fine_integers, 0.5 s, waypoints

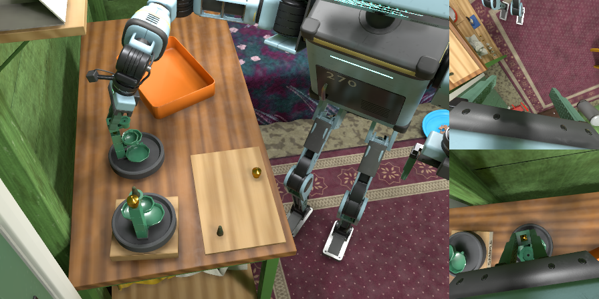R 561 -542 982, 33 -28 -90, -66 -75 0, 25. L 439 263 1125, 0 0 -100, 0 100 0, 110. Base. Camera 1113 160 1880, -54 -33 -77, -52 85 0
56092,-54235,98229,27356,-10256,6268,2535,43910,26318,112452,-12,31405,-5,11000,0,0,0

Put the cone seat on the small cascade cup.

56263,-54131,96029,27537,-10308,5907,0,43958,26385,112436,-7,31419,34,11000,1,-6,2
